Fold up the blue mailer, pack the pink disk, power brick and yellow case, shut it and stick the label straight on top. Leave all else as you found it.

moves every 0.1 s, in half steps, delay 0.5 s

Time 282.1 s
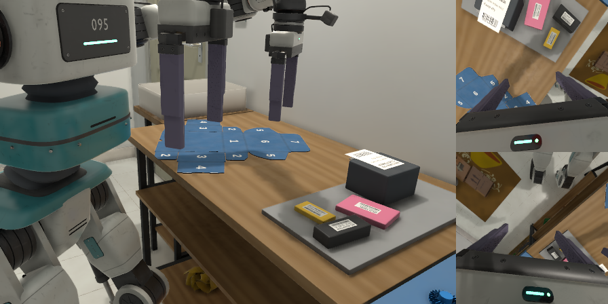C520 R491540379500600500534500594128e437484328 L533551455499600500466500406128e509492527

B500500551
B500500559
B501500566
B501500571
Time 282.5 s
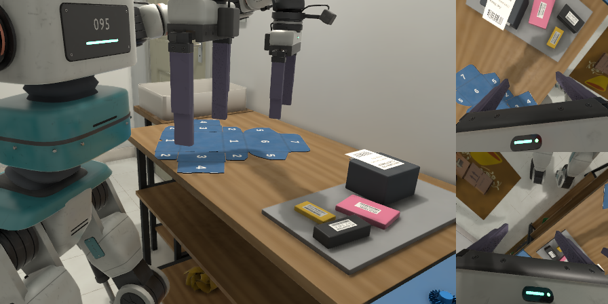C520 R494539383500600500530500595128e442484328 L532551460500600500470500405128e507492529

R499500502 L499500502 B500500575
R499500502 B500500577
B500500578
B500500577
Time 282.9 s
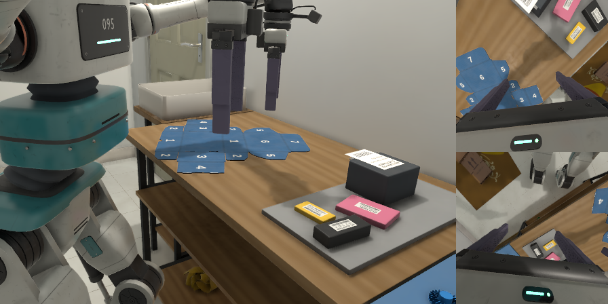C520 R503539398500600500514500599128e459484335 L529551481500600500486500401128e494492544

B500500574
B500500569
B500500563
B500500555
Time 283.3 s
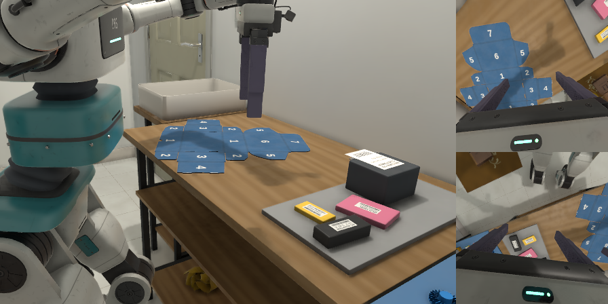C520 R512539422500600500491500600128e484484350 L518551509500600499509499400128e470492561

B500500547
B500500537
R501500498 L503500499 B500500527
B500500516
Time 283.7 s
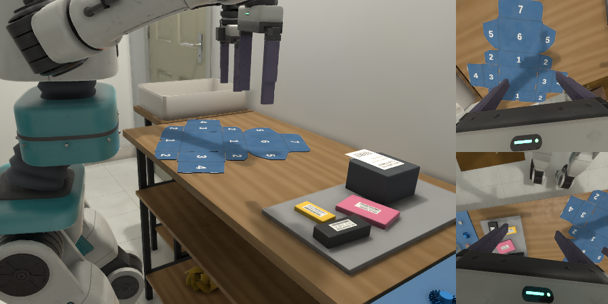C520 R516539446500600500470500595128e504484371 L502551532500600499531499405128e443492573

R501500496 L503500499
hold
L501500498
hold
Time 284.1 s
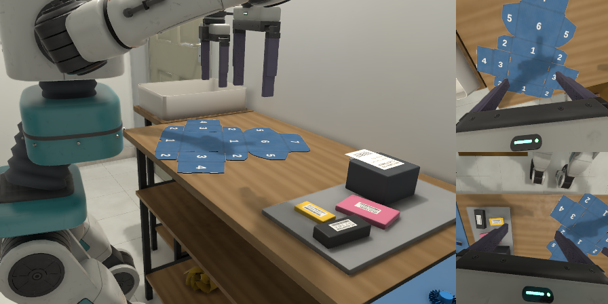C520 R515539461500600500457500590128e514484386 L490551544500600499543499410128e424492577

hold
hold
L499500497498498499500
L497502490496496501500
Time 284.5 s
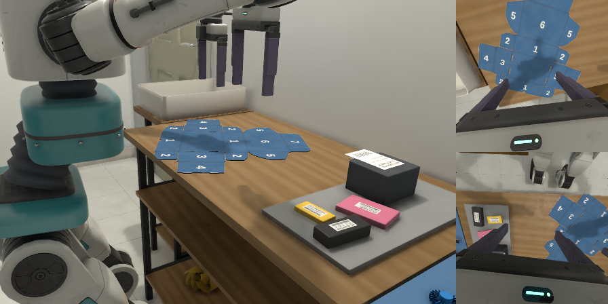C520 R515539462500600500456500590128e516484388 L489551545500600500545500411128e421492578

L495506484491492501500
L494508475484490503500
L491508465480486504500
L487506458475480504500
L486506449470476507500e484514509
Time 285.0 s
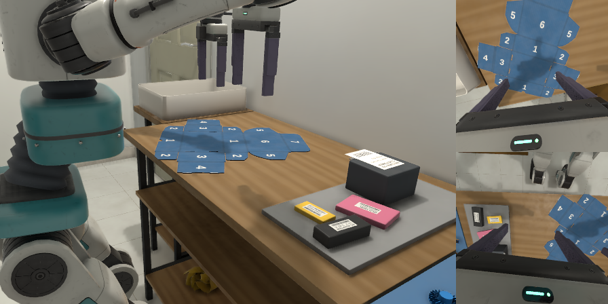C520 R515539463500600500456500590128e516484388 L489551545500600499546499411128e421492578

L484502442465472509500e482512509
L483496437462468512500
L483488433459464516500
L484478429455460521500
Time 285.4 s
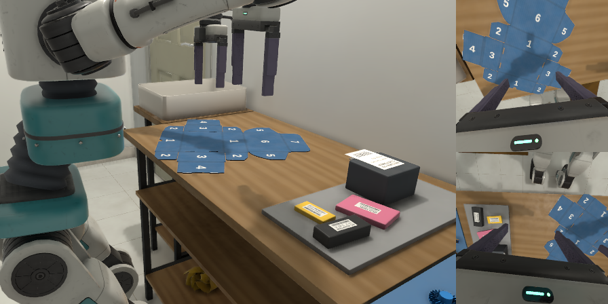C520 R515539463500600500456500590128e516484388 L487552538499599486554489416128e420495578

L486466428451456526500
L490456431447454531500
L494444437444450536500
L500432445441448543500
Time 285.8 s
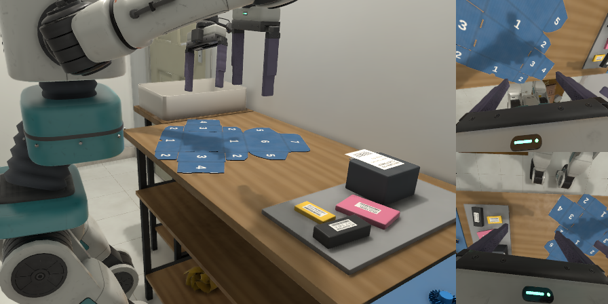C520 R515539463500600500456500590128e516484388 L483552526497592460572474436128e417498580

L507420456437450548500
L517410470433450555500
L523406487430452563500
L530402504426454568500
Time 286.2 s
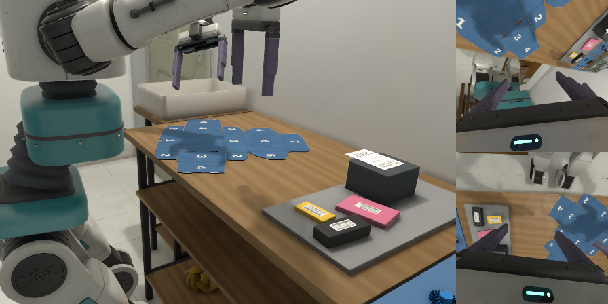C520 R515539463500600500456500590128e516484388 L480544510499570428594475475128e411504583

L539404522423456571500
L546410539417462575500
L552420553412468578500
L558434566410474579500e469530498
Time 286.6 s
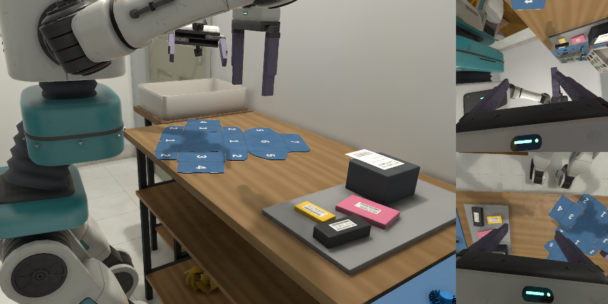C520 R515539463500600500456500590128e516484388 L483526502512531406598514517128e403509585

L563452570405480580500e474542495
L564474566404486577500e481548494
L562494559408490572500e492548491
L559510552414496566500e498554489
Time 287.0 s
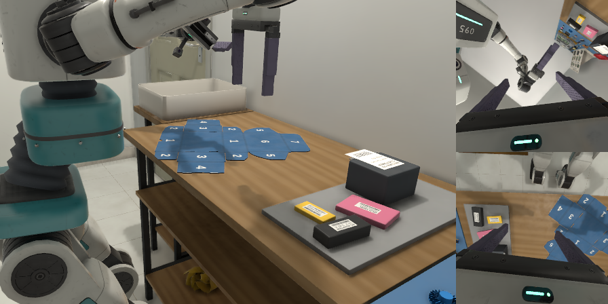C520 R515539463500600500456500590128e516484388 L492506508537488408565574516128e394514586

L552522547417498563500e499558485
L545534547418500561500e498558482
L537544546417502558500e494560479
L529554544417502556500e491562476
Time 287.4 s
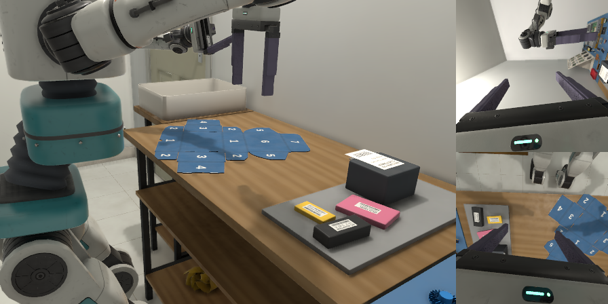C520 R515539463500600500456500590128e516484388 L505497522565462434512591460128e389522585

L518564540417504556500
L505572535418506555500e479562468
L493578532419506551500e474560464
L483580526422504550500e470556463
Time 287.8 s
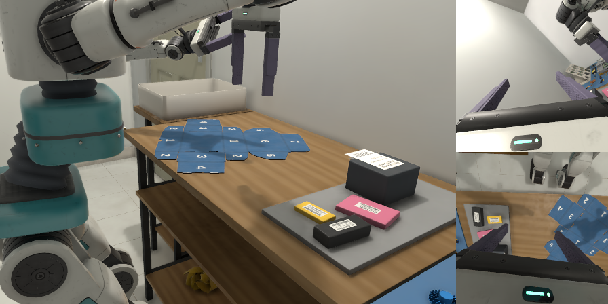C520 R515539463500600500456500590128e516484388 L516503533584464459477546414128e388534582

L473580518424504548500e467550461
L464578513425504546500e463544460
L453576507428506543500e459538459
L446574505435506543500e456530462
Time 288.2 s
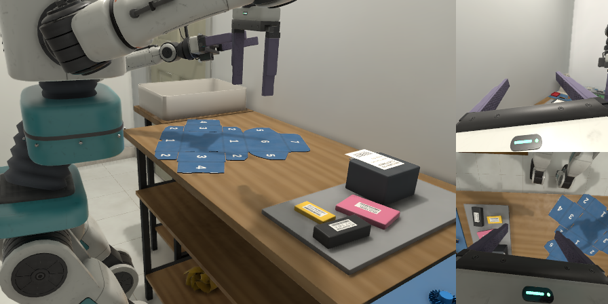C520 R515539463500600500456500590128e516484388 L519518541594482472468475409128e385547576

L441570499439504543500e455522464
L436568495442504540500e457516466
L433564492447504539500e455510470
L432556489451506538500e458504473
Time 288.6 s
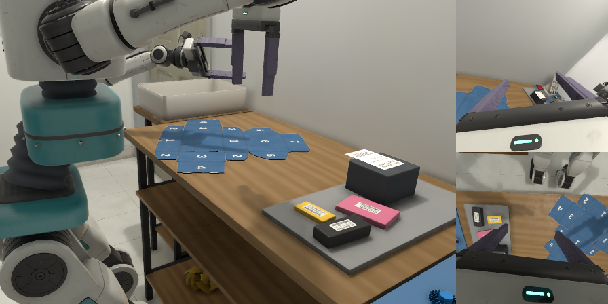C520 R515539463500600500456500590128e516484388 L512535545596502474486420441128e377557568

L431548487456506536500e462500476
L433542486461506535500e464496481
L436536484466506533500e467494485
L440530484469504528500e469492485
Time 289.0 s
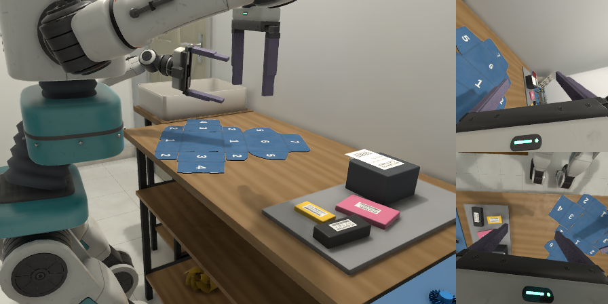C520 R515540462500600500456500590128e516484388 L498551544592518466513402484128e367563560

L446524484473504525500e472492488
L452516486478506522500e480492491
L459512490481504519500e484492492
L467510491485504514500e485494495
